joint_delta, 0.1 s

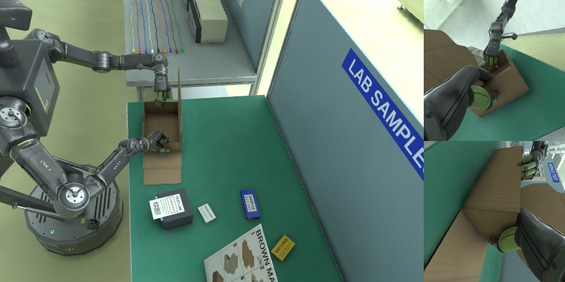R joints 58 46 -82 107 28 -29 -14, 542 -96 27, 72 -4 -69, 12 99 7, 0, tips 8 37 124, 25 50 126, 7 52 124, -10 43 56, -22 42 51. L joints 40 30 -23 69 102 -87 -77, 510 154 50, 0 -48 -88, 0 88 -48, 3, tips 16 -47 121, 23 -66 124, 8 -65 125, -10 -43 56, -22 -41 51. Torso joints 378. Base. Camera 531 -945 1117, 15 62 -77, 99 -12 10

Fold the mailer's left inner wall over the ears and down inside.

R559505452477613544454507t501495500i499509500m500508500r500499501l500500500 L498498503499507499496497t504471482i498519493m497520490r500500500l501501501 B500500500
